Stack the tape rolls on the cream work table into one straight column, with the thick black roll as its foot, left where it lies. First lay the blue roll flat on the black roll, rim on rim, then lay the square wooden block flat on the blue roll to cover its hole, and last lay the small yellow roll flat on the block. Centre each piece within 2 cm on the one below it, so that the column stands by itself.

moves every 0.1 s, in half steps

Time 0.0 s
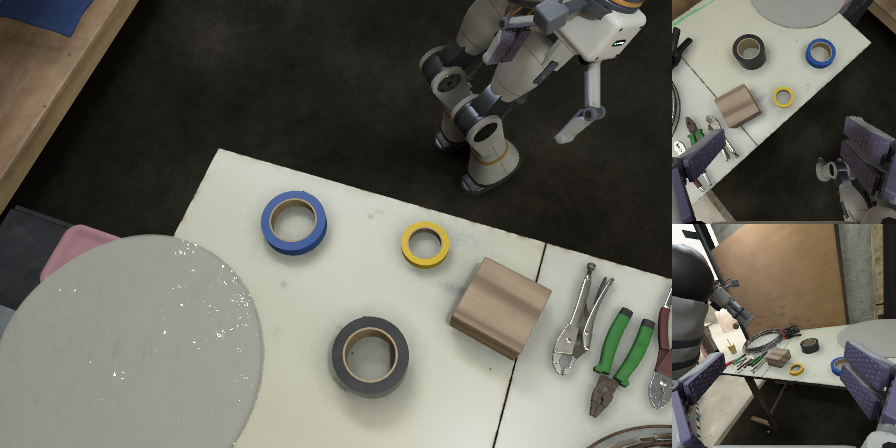C566 R500643445512507401405530491120e475649567 L547647355461590481454498589120e535611421

hold
L508514494500502500500e494506484
L523536486499506502500e492514464
L532560476501508504500e491520443
L536580471500512506500e497522432
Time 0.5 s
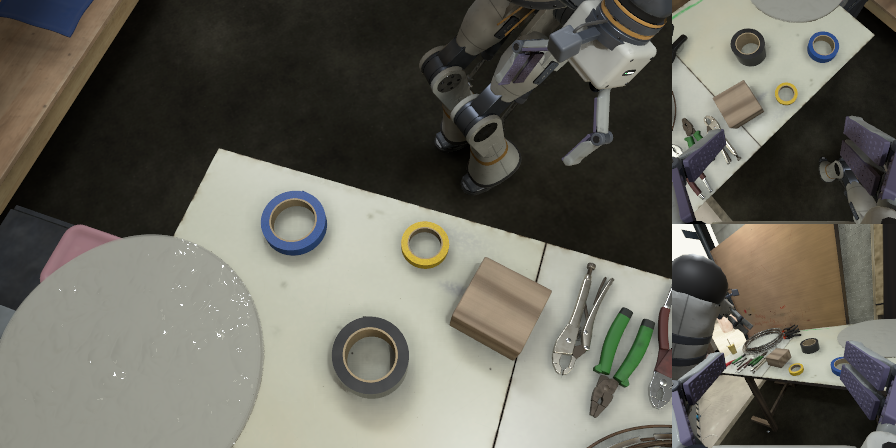C566 R500643445512507401405530491120e475649567 L552656352458589484459497591120e533614414

L533592466498514508500e509516432
L525596466497514512500e519512435
L511598468496514513500e520518433
L495600467496514515500e506540429
L474596469493514517500e498546437
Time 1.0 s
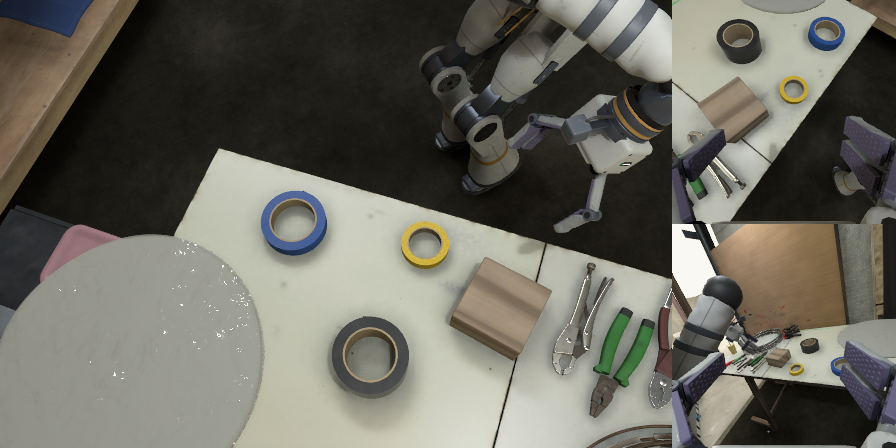C566 R500643445512507401405530491120e475649567 L555683342445582488473496596120e537620394

L453588476492514519500e494540457
L429574486493512517500e487530482
L410558493494510515500
L399538502493508510500
L395524509494506507500
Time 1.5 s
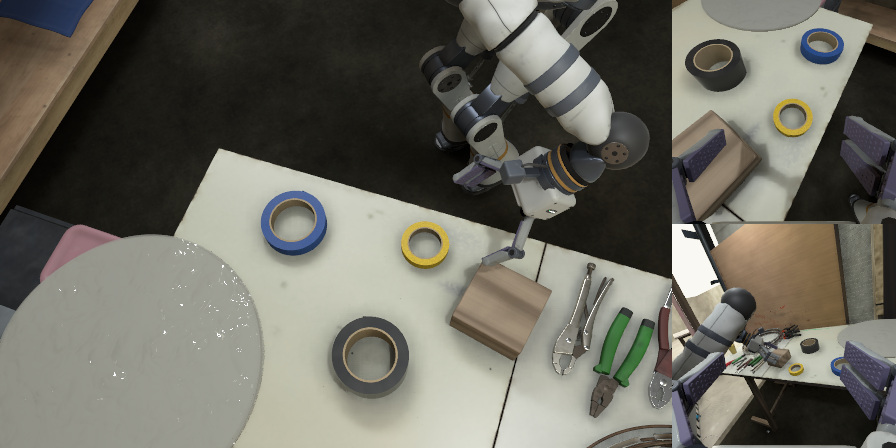C566 R500643445512507401405530491120e475649567 L533700340433574490483499599120e532629390

L392512514496504505500
L389504518497504503500
L390500520498504501500
L391500523498504499500
L389500524499504498500
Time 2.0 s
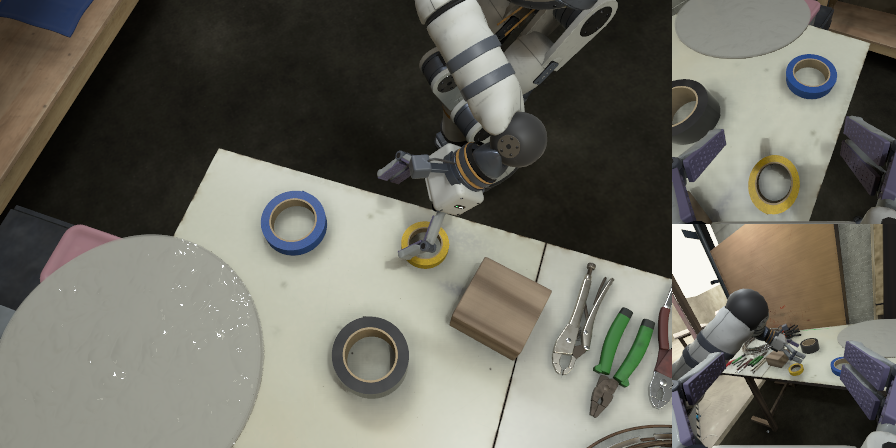C566 R500643445512507401405530491120e475649566 L504702345432573491487500599120e521632406

L390500526499502496500e476508562
L392504529500502494500e479510556
L392510529500502492500
L400522529501502490500
L411532526501504490500e492512514
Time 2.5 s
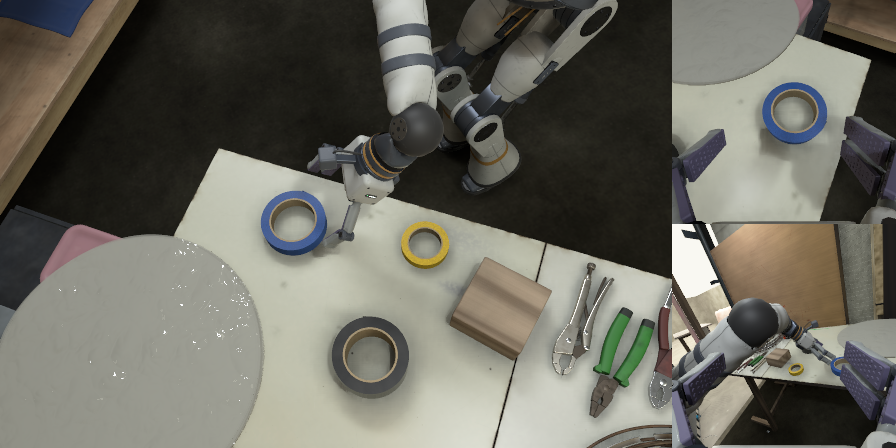C566 R500643445512507401405530491120e475649567 L477706351439579493489500599120e515637419

L429538521501504490500e502498494
L447534516502504494500e503498488
L470524510501502496500e500504494
Le501500498
hold
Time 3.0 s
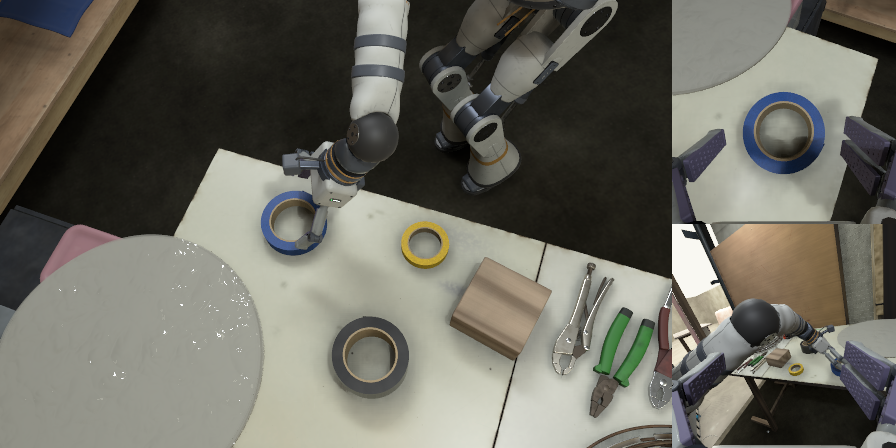C566 R500643445512507401405530491120e475649567 L467712354443582495491500600120e515638417

L498498501
L498500501
L494510500
L488526499e503502484
L486536498e502506480
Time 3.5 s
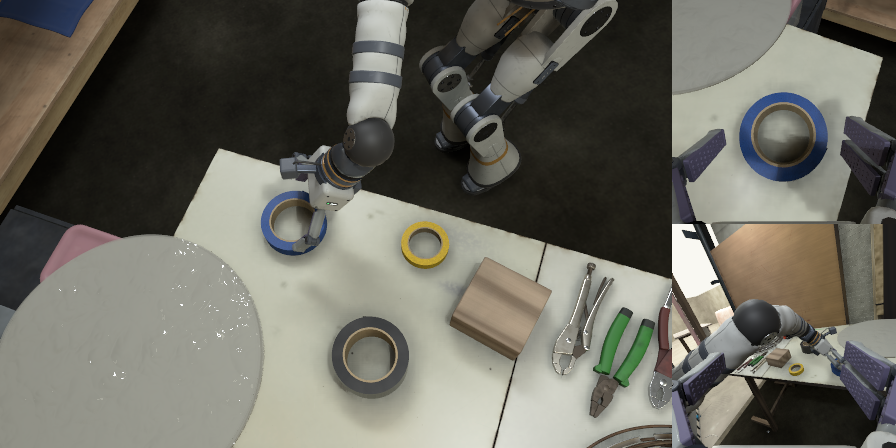C566 R500643445512507401405530491120e475649567 L466716354443582495491500600120e515638415

L487536500e496516486
L489530501e494518492
L492524500499500502478e496514493
L494516498
L498510499
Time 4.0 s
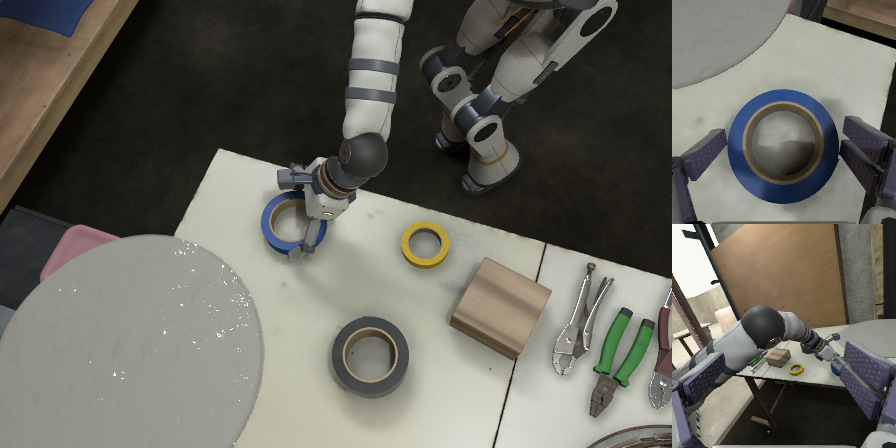C566 R500643445512507401405530491120e475649567 L463723354442581495492500600112e514642412

hold
L500502500
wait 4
L502482494501498498500
L509464484501494498500
L522454461498488499500
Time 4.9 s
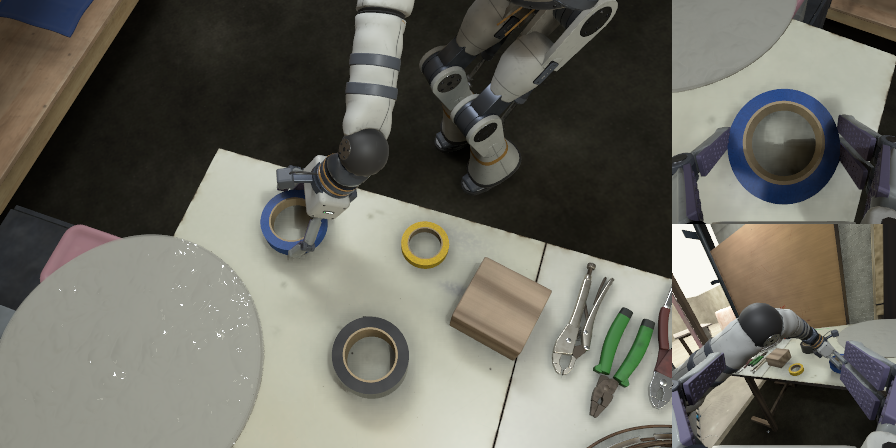C566 R500643445512507401405530491120e475649567 L465718351443582493489500599109e515641412

L535452435498480499500
L542458421500474500500
L544466415500470500500
L547472411500468500500
L549476412498466499500
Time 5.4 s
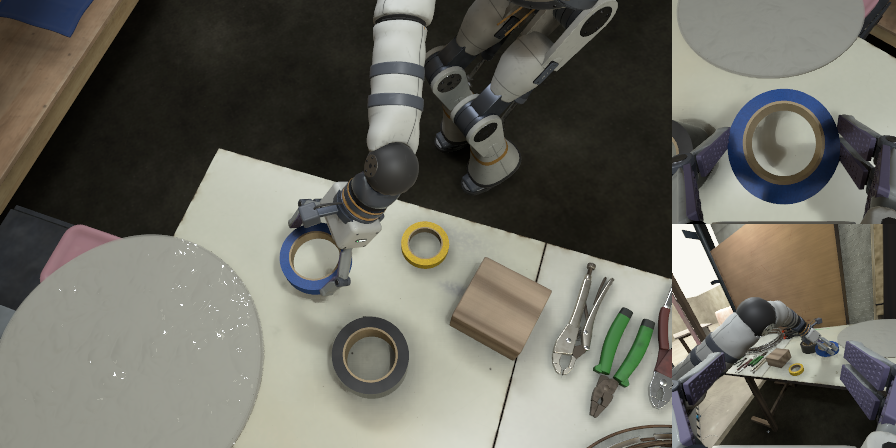C566 R500643445512507401405530491120e475649567 L477708329447582479463500593109e519637404

L549480410498466499500
L549484410498466499500
L549488410498468501500
L549488412498470501500
L542492421498476499500
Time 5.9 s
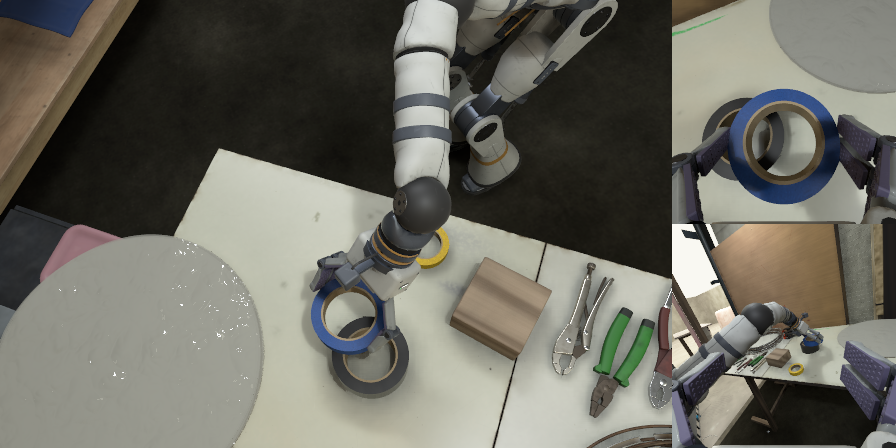C566 R500643445512507401405530491120e475649567 L490704305456582464437500578109e523641392

L537500432498480499500
L528506448498486501500
L518506466498492501500
L509504484
L502502494
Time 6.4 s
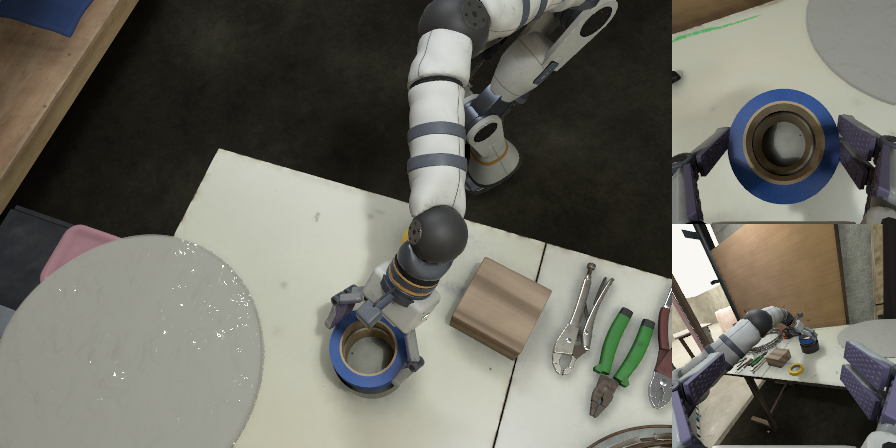C566 R500643445512507401405530491120e475649567 L496706294459582460431500572109e528646383

L500500500
hold
L500500500
L500510500
L500518500
L500518500499500502500
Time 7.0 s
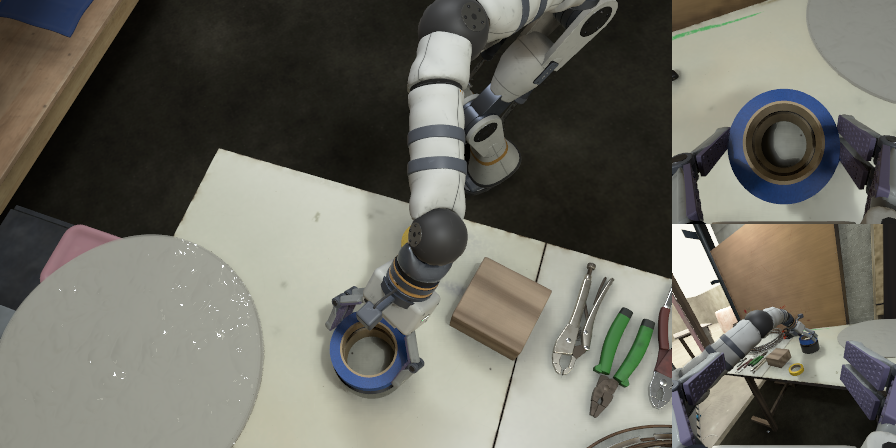C566 R500643445512507401405530491120e475649567 L496708294459582460431501572109e527647383

L500516500
L500514500
L500510500500500500514
hold
hold
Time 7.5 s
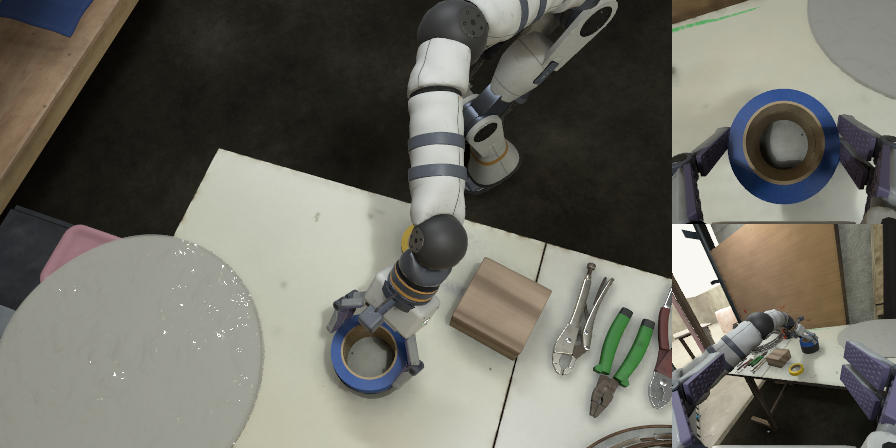C566 R500643445512507401405530491120e475649567 L496711294458581460431500572109e527648383

hold
hold
hold
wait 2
L505480506
L514460510
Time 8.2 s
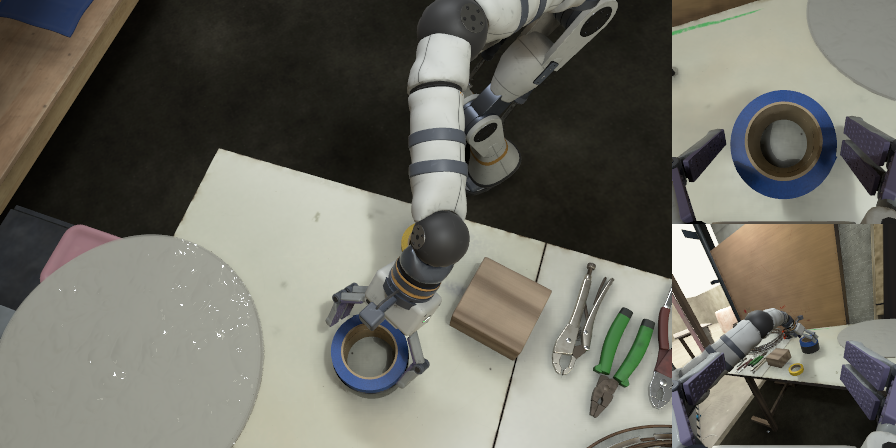C566 R500643445512507401405530491120e475649567 L496708295458581460431500572120e527647383

L539456522501496498500
L566464530503494497500
L586474535503490497500
L593484538505486497500
L597492539506484495500e512454524
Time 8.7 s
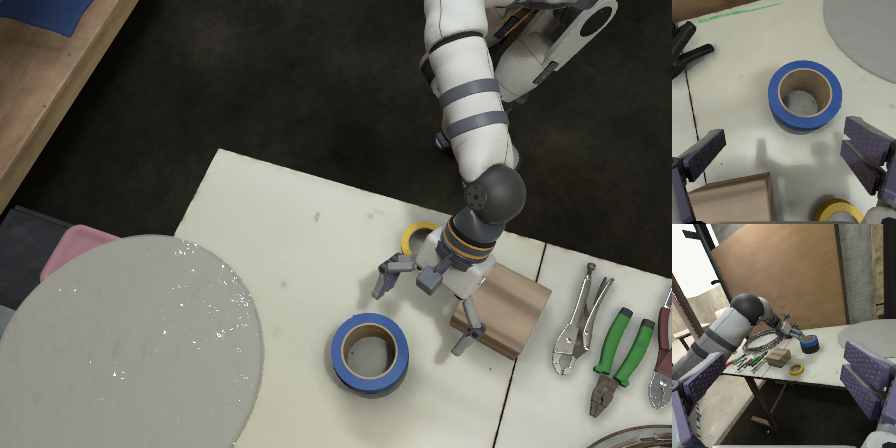C566 R500643445512507401405530490120e475649566 L516700304463582457424500565120e528634391

L596496536506484495500
L598500537506486495500e506478516
L596504536506486495500e497496510
L587508531506488495500e495504503
L574514526506490495500e493514496
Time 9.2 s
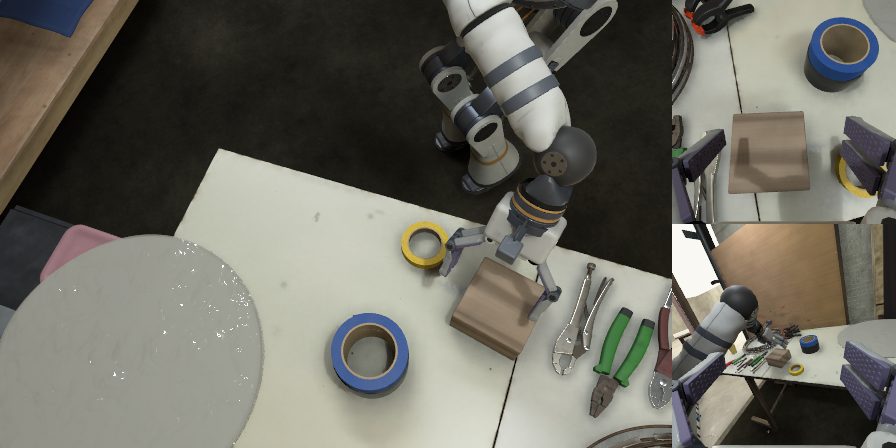C566 R500643445512507401405530491120e475649567 L541700313470585456417500556120e529628395

L552520515e495518488
L533522508502496499500
L516516503
hold
hold
hold
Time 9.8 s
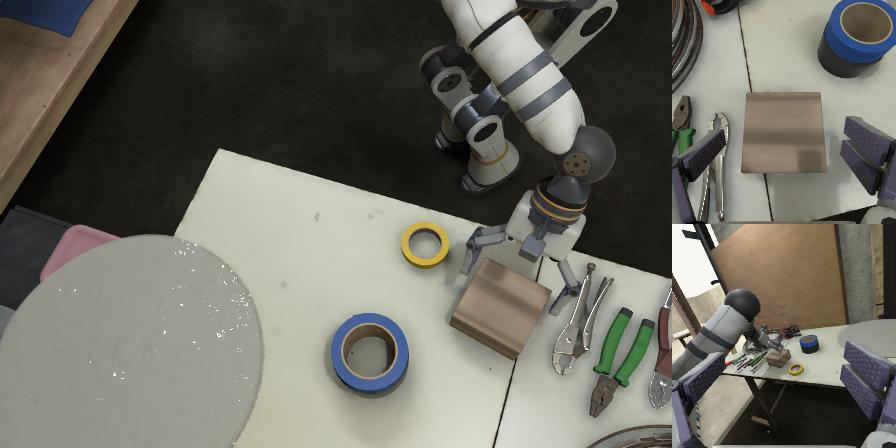C566 R500643445512507401405530491120e475649567 L547704315472585456416500554120e529630393

L499522498501498498500
L496544493
L495552488
L495548490
L494538492
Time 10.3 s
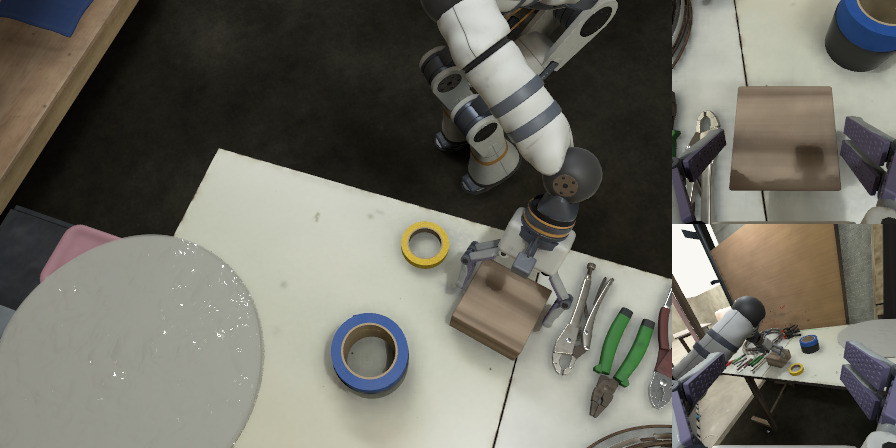C566 R500643445512507401405530491120e475649567 L546714313473586456415500553120e528636389

L495528494500500500476
L499518496
L499508498
hold
hold
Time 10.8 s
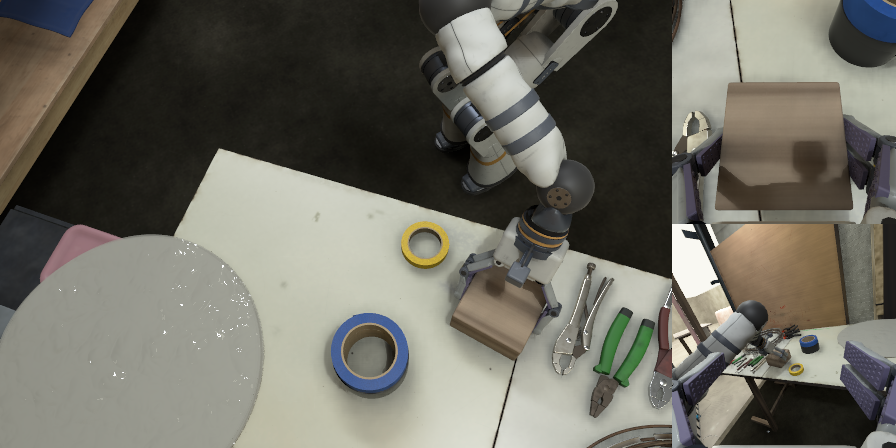C566 R500643445512507401405530491120e475649567 L545718312473586456415500553109e528639387

hold
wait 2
L498476499
L492450498500502500500
L476428491498504499500
L454416485498506501500
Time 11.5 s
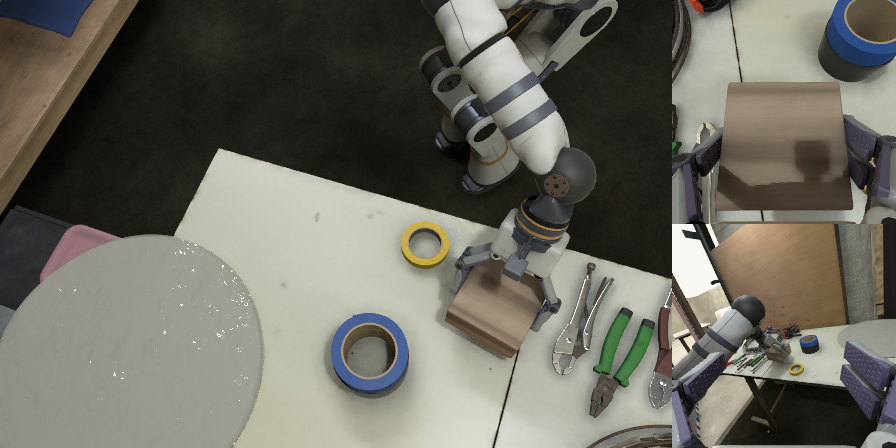C566 R500643445512507401405530491120e475649567 L541707310473586457416501555109e528635391

L434422477499506502500
L419434470499506502500
L408450467498508501500
L404460466498510501500
L399470467498510501500
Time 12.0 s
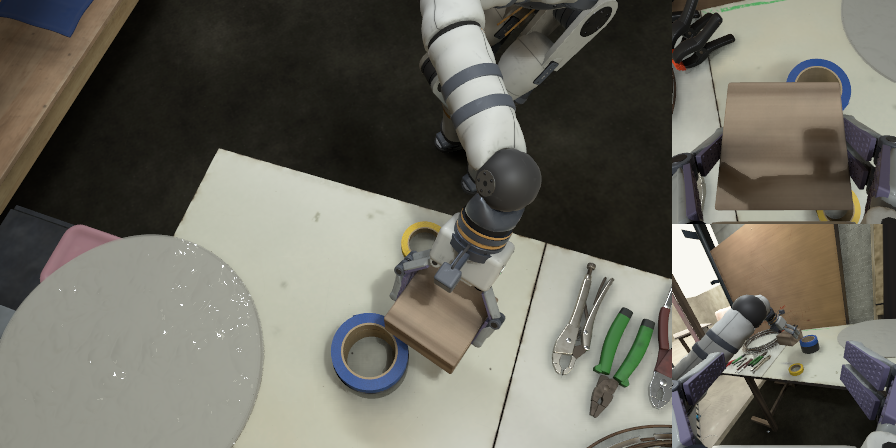C566 R500643445512507401405530491120e475649567 L521693303470586459420500560109e526635393

L402482465497508503500
L408494467497506503500
L419504470497506503500
L440512478
L460516486
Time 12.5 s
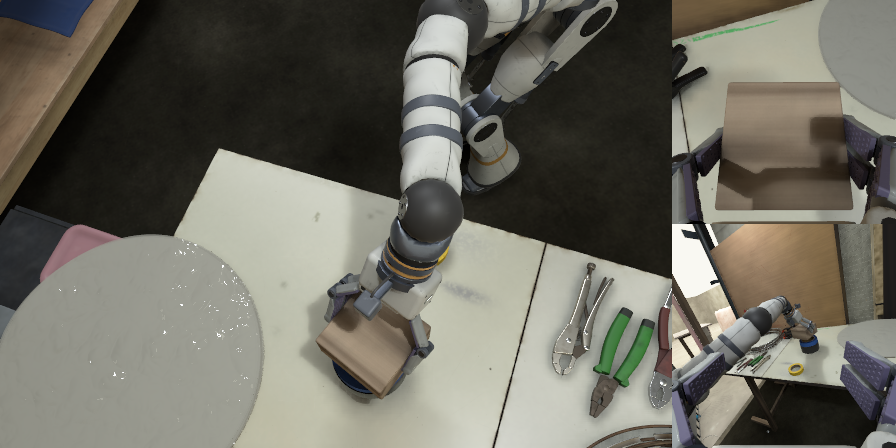C566 R500643445512507401405530491120e475649567 L497693295468586460423501564109e527644385

L481510494499502504500
L494502498
hold
hold
L502510501
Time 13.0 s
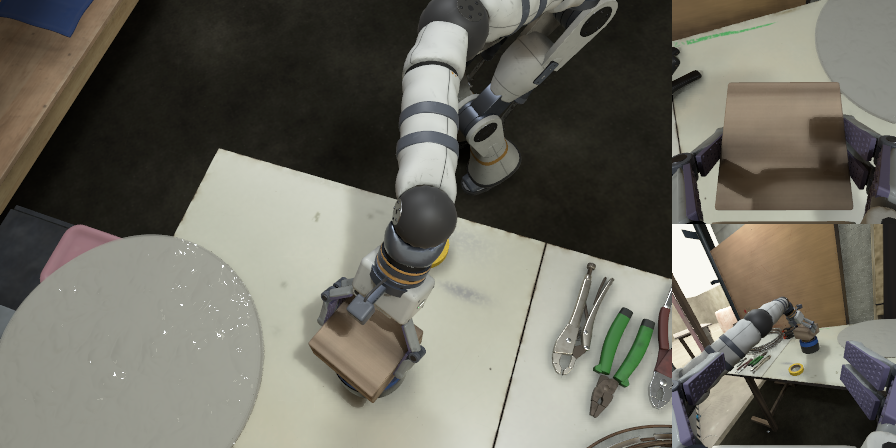C566 R500643445512507401405530491120e475649567 L495694294466585460423500564109e528646384

L504520501501500498500
L502522501
L500516500
L500512500
L500510500500500500514
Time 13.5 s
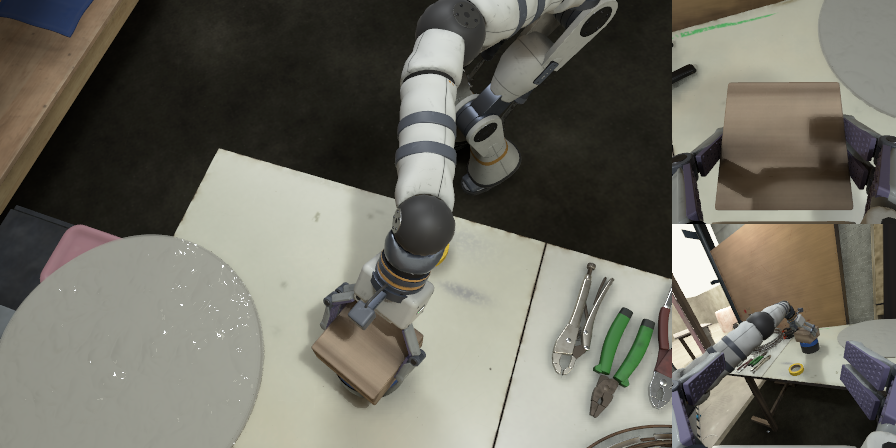C566 R500643445512507401405530491120e475649567 L496700294467586460423501564109e527648383

L502506501
hold
hold
hold
hold
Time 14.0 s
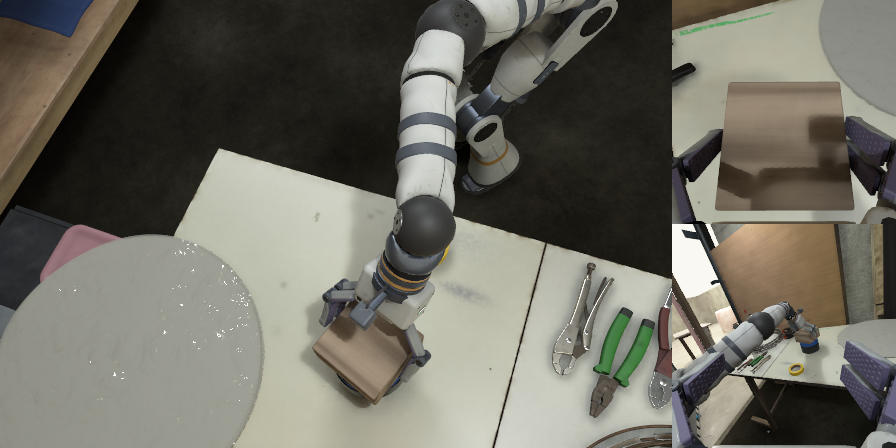C566 R500643445512507401405530491120e475649567 L496700294467586460423500564120e527649383

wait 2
L503480505
L509458513
L518446530
L526450545499502502500
L535476564499504502500
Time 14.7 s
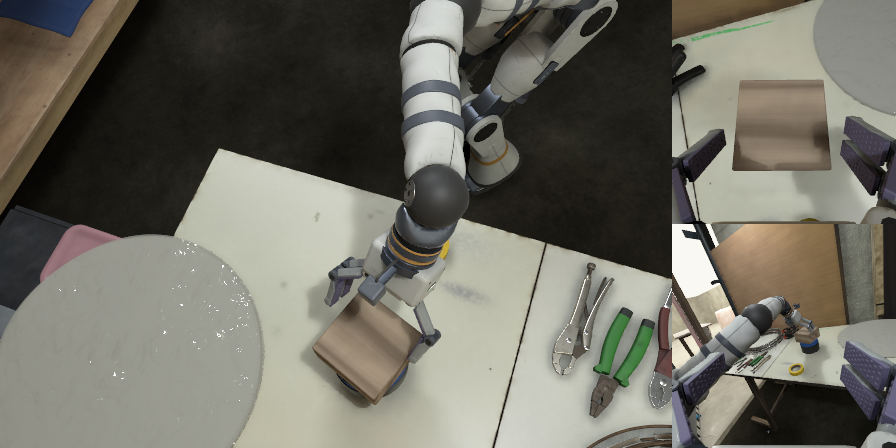C566 R500643445512507401405530491120e475649566 L500690300466585460424500565120e525640391

L544506579500504500500
L546524586500506500500
L544532586500506500484
L542538585502506501500
L540544585502508501500
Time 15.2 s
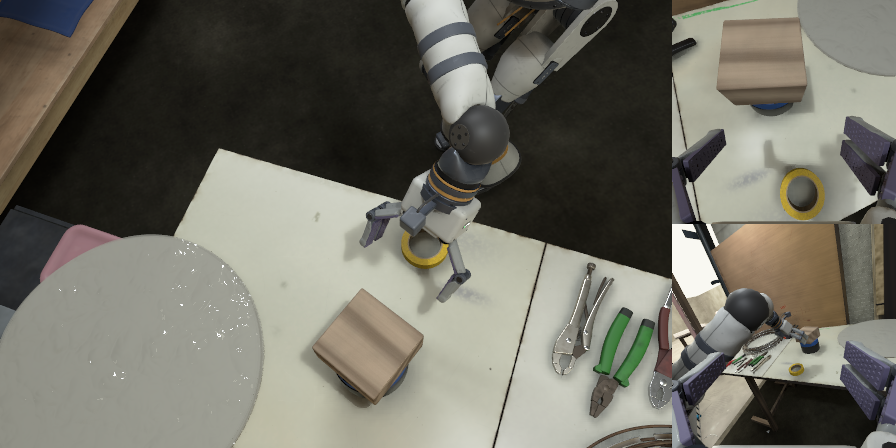C566 R500643445512507401405530490120e475649566 L511696322462583460427500569120e520632410

L539546580500508500500
L538550576501506498500
L534550568502504499500
L526546555502504501500
L517540536
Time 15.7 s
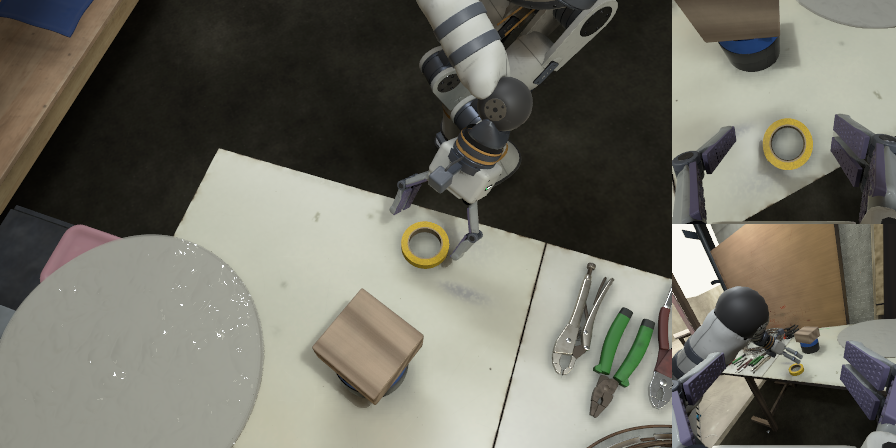C566 R500643445512507401405530491120e475649567 L520708341459582461431500572104e517632419

L509534519
L504520509502502499500
hold
hold
hold
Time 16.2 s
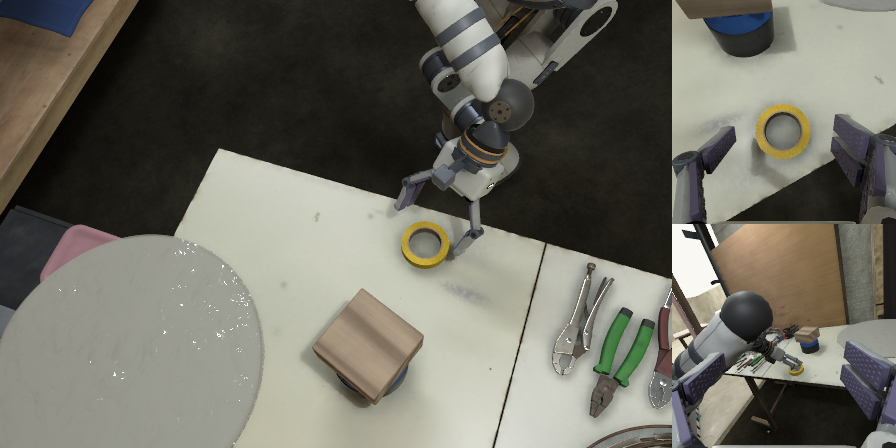C566 R500643445512507401405530491120e475649567 L522712344458583462432500573104e517634419

L497516497
L495528494
L496534493498500499500
L495528494498500499500
L495524496
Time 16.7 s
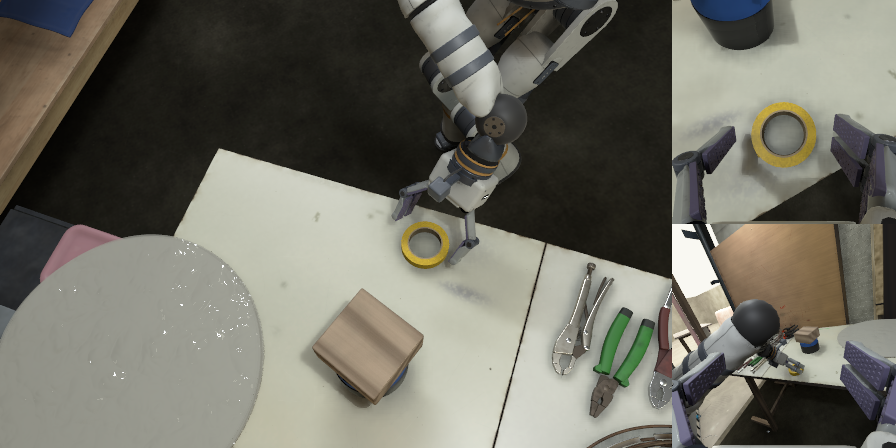C566 R500643445512507401405530491120e475649567 L520719343459582461432500573104e515638416

L495518496500500500460
L499512498e503498490
L499504498e507490492
hold
L500500500
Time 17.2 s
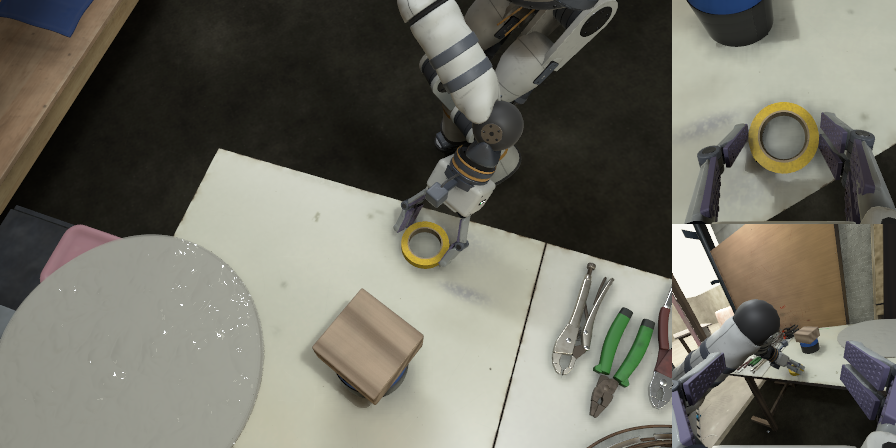C566 R500643445512507401405530491120e475649567 L520721342459582461432500573075e515639414

hold
hold
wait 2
L500476500
L499450498500498500500
L496424493500496500500
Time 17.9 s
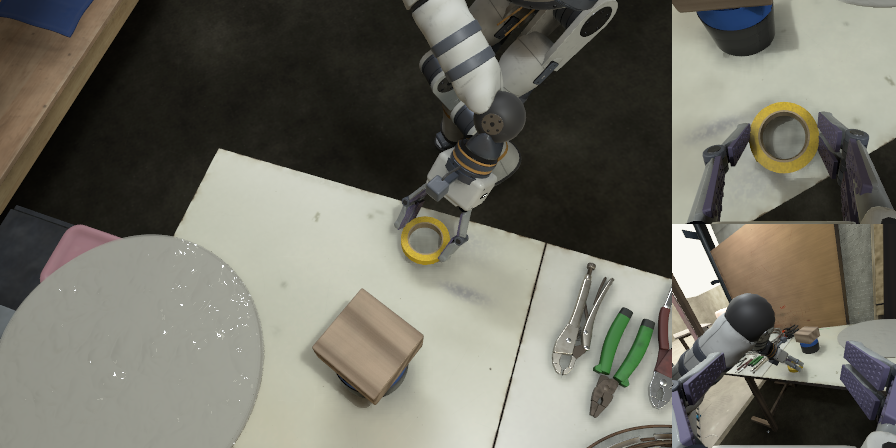C566 R500643445512507401405530491120e475649567 L520714342459582461431500572075e516635416

L490408483500496500500
L484404468500494500500
L479406456500494500500
L471418442500494500500
L466428430500492500500
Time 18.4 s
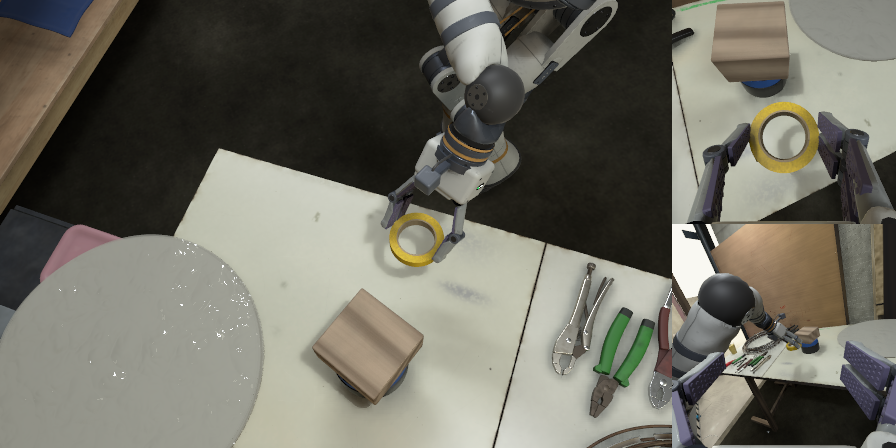C566 R500643445512507401405530491120e475649567 L514690330462583460427500568075e522625419

L461442420498492501500
L456454414497492503500
L452470409497492503500
L450482406497494503500
L455494412497496503500
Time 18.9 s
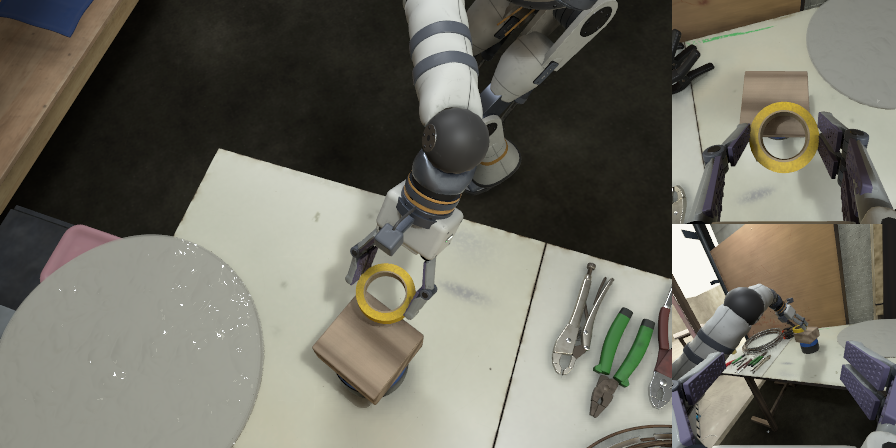C566 R500643445512507401405530491120e475649567 L502680306466584457422500563075e524630401

L462504424497496503500
L470512445
L480514463
L489510480497500503500
hold
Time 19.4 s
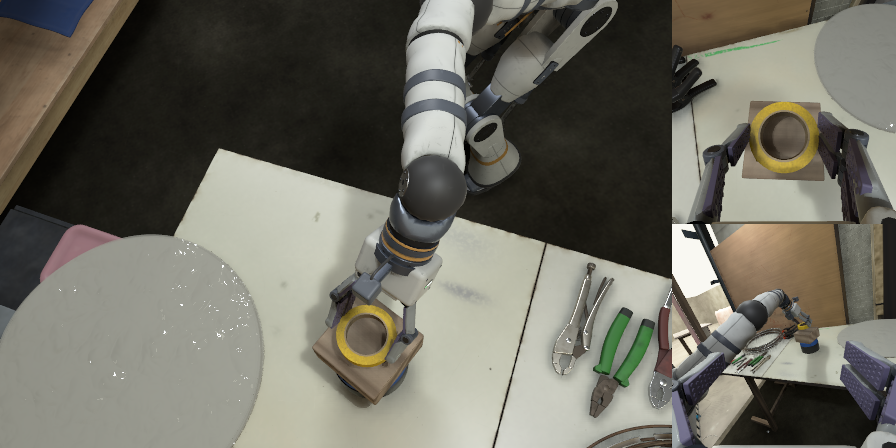C566 R500643445512507401405530491120e475649567 L497683295465583456421500562075e528639387

hold
hold
L500512500
L500520500
L500522500
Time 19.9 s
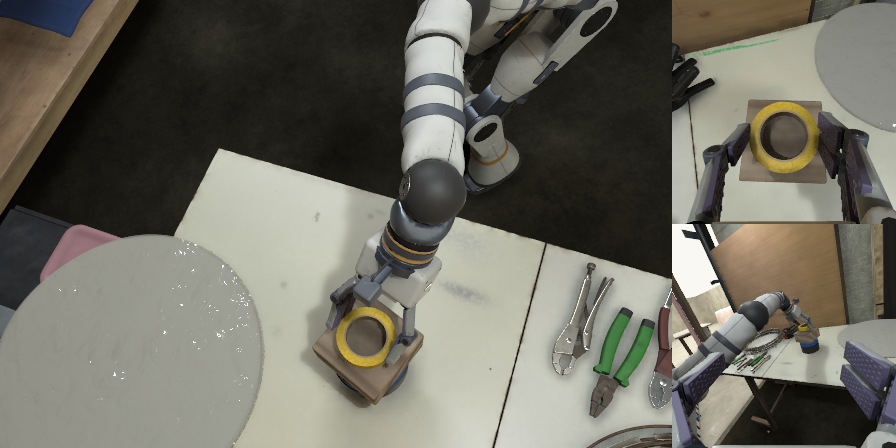C566 R500643445512507401405530491120e475649567 L497686295465582455421500562075e527639387

L499520502
L500514500
L500510500500500500540
L502506501500500500540
L500502500500500500540
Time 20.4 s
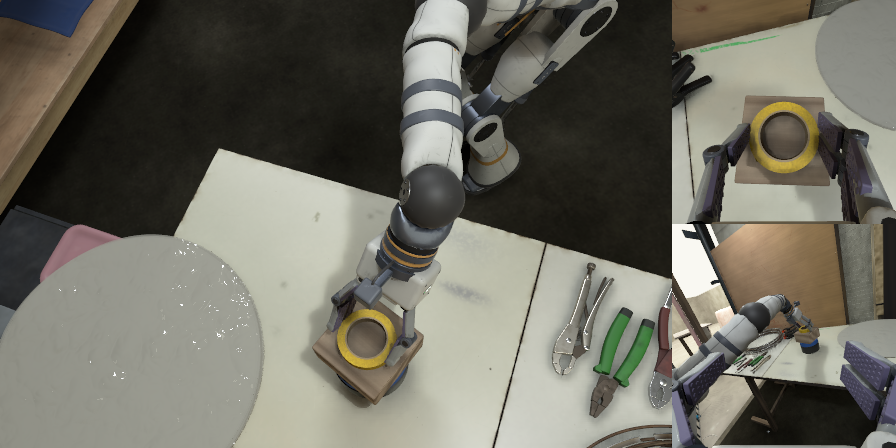C566 R500643445512507401405530491120e475649567 L497688295465582455421500562075e527640388

L500502500500500500540
L500500500500500500540
hold
hold
hold
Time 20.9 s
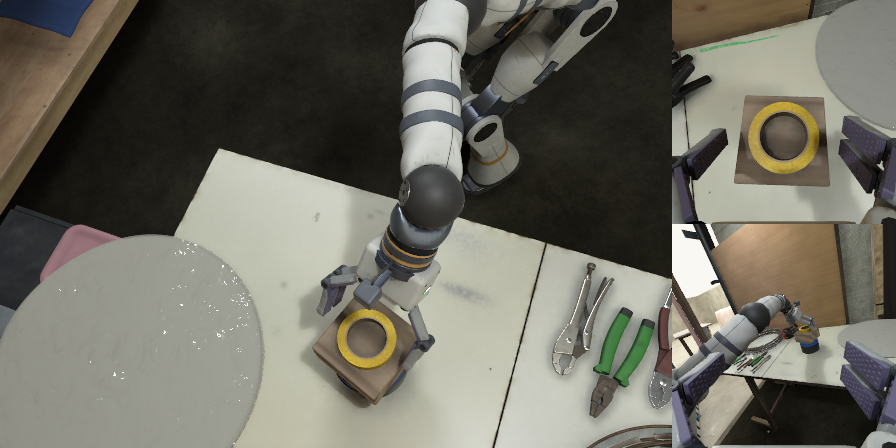C566 R500643445512507401405530491120e475649567 L496688295465582455421500562117e527641388

hold
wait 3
L505482506
L511464514
L520452531
L532450549
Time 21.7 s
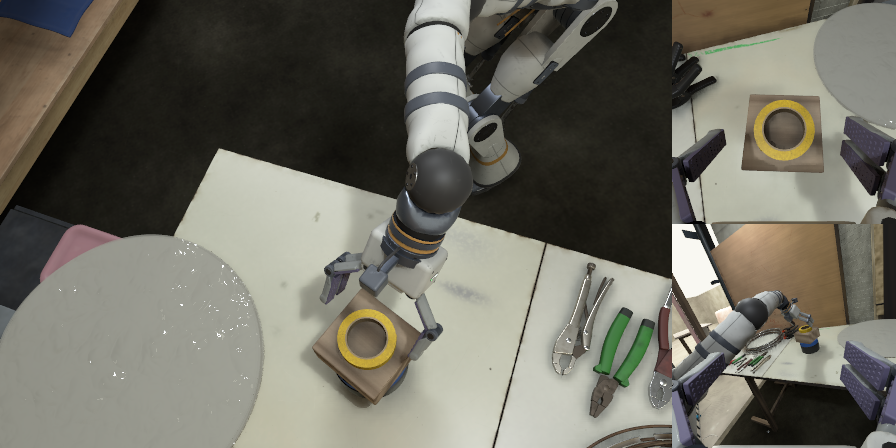C566 R500643445512507401405530491120e475649567 L499682299465582455421500562120e526636392

L540452564
L542460571
L543468573
L543474569
L536482556e497484547
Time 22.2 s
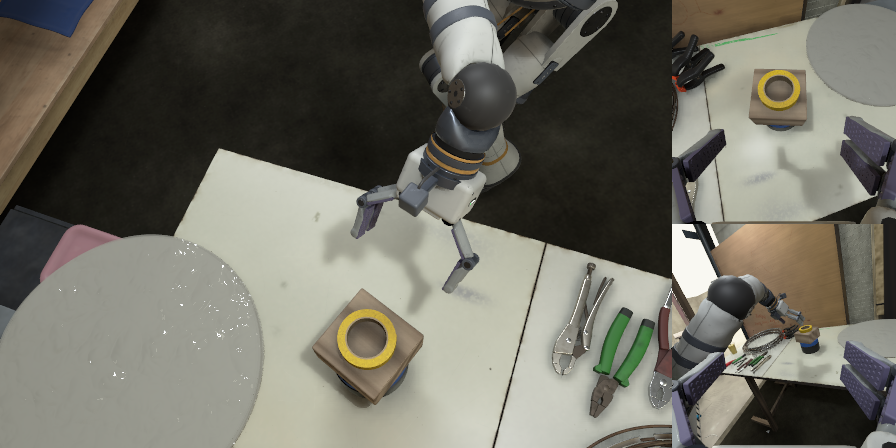C566 R500643445512507401405530490120e475649566 L510671317464581454421500562120e525624410

L525488543e490500533
L512496522e492506514
L504500507e496504501
hold
hold
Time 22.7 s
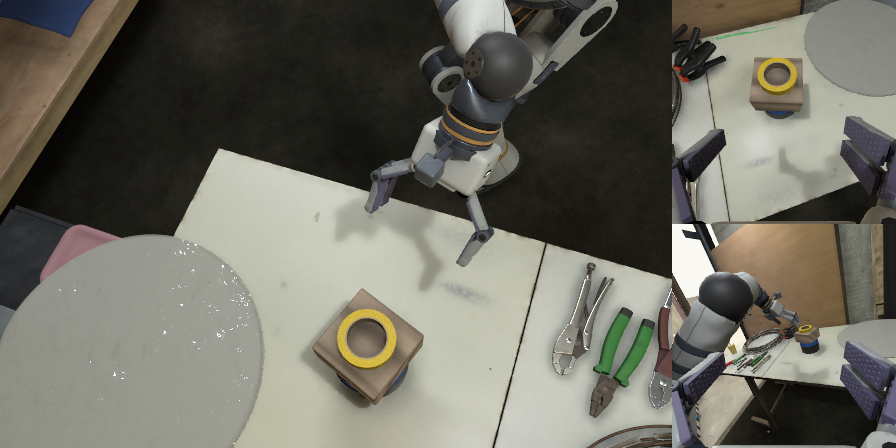C566 R500643445512507401405530491120e475649567 L514670323465582455421500562120e524624415

hold
hold
hold
hold
hold
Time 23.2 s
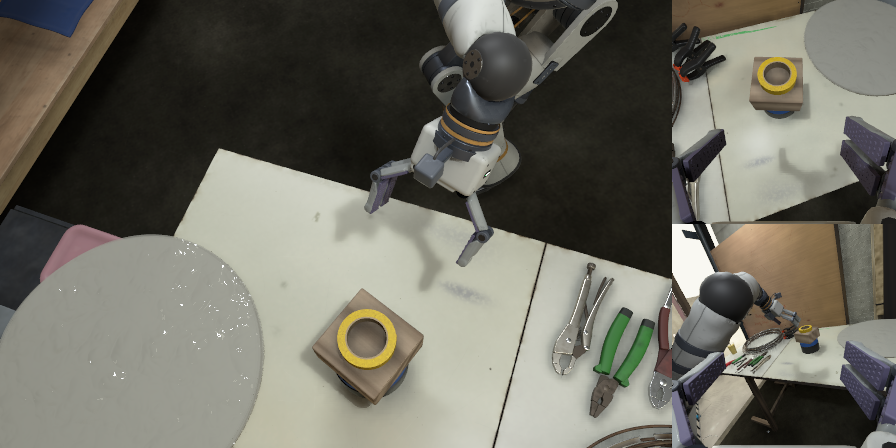C566 R500643445512507401405530491120e475649567 L514670323465582455421500562120e524624415

hold
hold
hold
hold
hold
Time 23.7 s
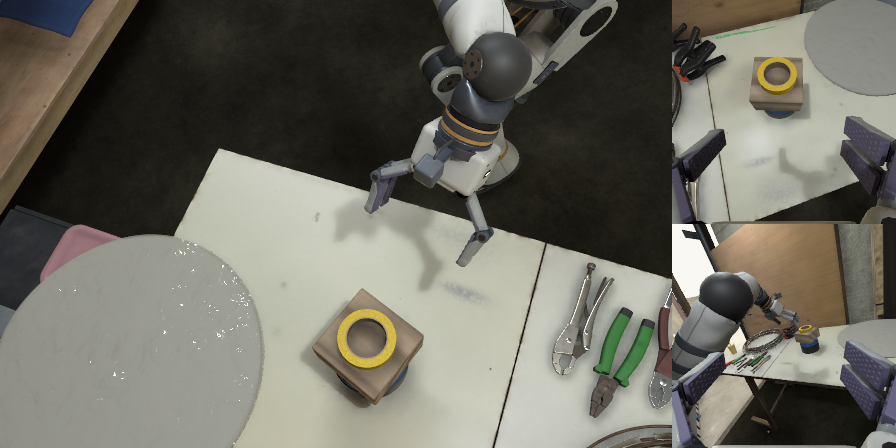C566 R500643445512507401405530491120e475649567 L514670323465582455421500562120e524624415

done
